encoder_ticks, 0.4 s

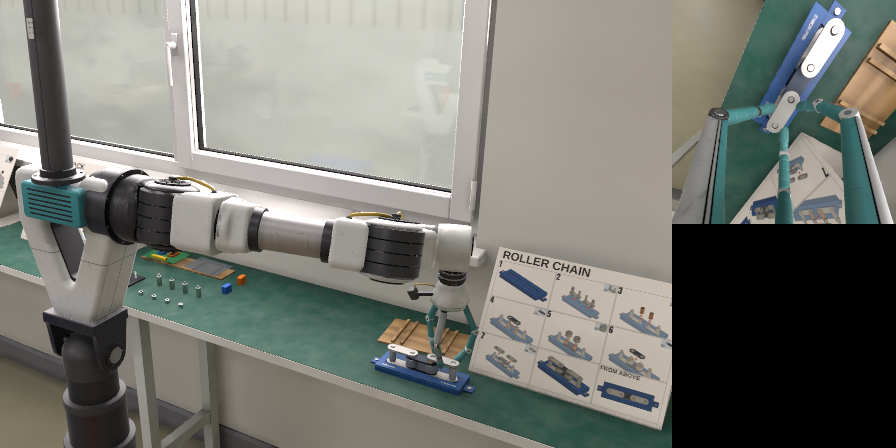R joints 79 82 -96 96 87 -69 18, 480 -587 60, 5 3 -100, 100 -6 5, 36, tips 0 -21 200, 23 13 200, -23 13 199. Torso joints 361. Base. Camera -847 -948 893, 84 41 -35, 44 -90 1
2948,2981,959,3138,3037,1267,2249,36,0,-21,200,23,13,200,-23,13,199,361,0,0,2048

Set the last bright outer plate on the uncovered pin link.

2947,2978,959,3134,3037,1268,2248,21,0,-13,198,21,8,199,-22,9,198,361,0,0,2048
